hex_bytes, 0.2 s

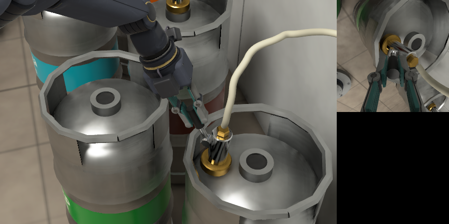R 36 702 670, 42 91 -8, 90 -42 -7, 17. Camera 1357, -1 72 70, 100 2 0

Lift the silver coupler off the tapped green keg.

800800800800800800AA8
